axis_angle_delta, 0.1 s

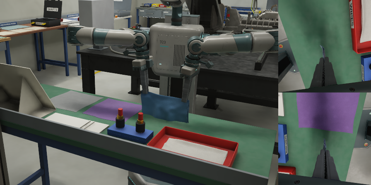R 463 -52 136, 3 12 -99, -98 19 0, 3. L 502 152 134, -2 -12 -99, 98 -19 0, 2. Base. Camera 1837 370 645, -89 -30 -34, -32 95 1

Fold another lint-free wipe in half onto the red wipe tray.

right position: 0.9 1.6 2.3; rotation: -0.59 0.73 0.34 0.1; gripper: 0.3
left position: 0.8 1.5 2.4; rotation: 0.24 0.97 -0.01 0.1; gripper: 0.3
